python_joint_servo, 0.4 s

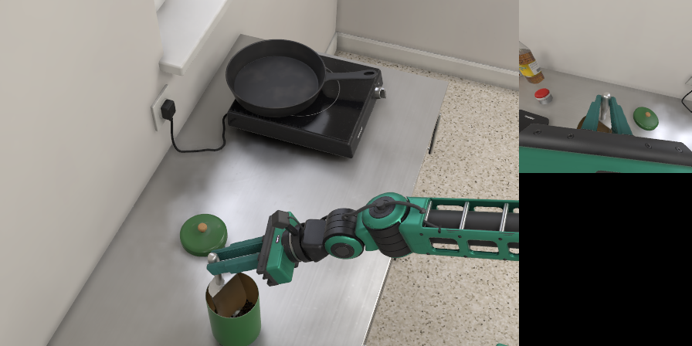R joints -20 1 -19 116 -10 3 -1, 921 22 220, 84 19 -51, 19 -98 -6, 21. Camera 538 654 1377, 26 -58 -77, -93 -37 -4
arm.servo_j([-0.351, 0.024, -0.324, 2.021, -0.176, 0.051, -0.013])
arm.gripper.move(0.021)

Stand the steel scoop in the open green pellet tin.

arm.servo_j([-0.350, 0.030, -0.324, 2.038, -0.178, 0.034, -0.015])
arm.gripper.move(0.011)
